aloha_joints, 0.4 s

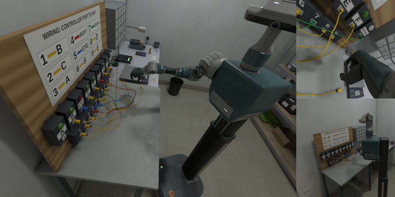R joints -35 42 37 113 15 -64 35, 331 -580 920, -2 -28 -96, 75 -64 18, 16, tips 15 25 124, 15 69 125, 6 44 74, -10 40 66, -22 40 59. Torso joints 780. Base. Camera 610 337 1562, -32 -69 -65, -94 30 15
[-0.603, 0.728, 0.638, 1.967, 0.254, -1.110, 0.612, 0.17, 0.015, 0.025, 0.124, 0.015, 0.069, 0.125, 0.006, 0.044, 0.074, -0.010, 0.040, 0.066, -0.022, 0.040, 0.059, 0.780, 0.000, 0.000, 0.000]

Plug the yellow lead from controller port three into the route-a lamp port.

[-0.761, 0.681, 0.626, 1.944, 0.054, -0.899, 0.508, 0.17, 0.015, 0.024, 0.125, 0.015, 0.069, 0.125, 0.006, 0.044, 0.074, -0.010, 0.040, 0.066, -0.022, 0.040, 0.059, 0.780, 0.000, 0.000, 0.000]
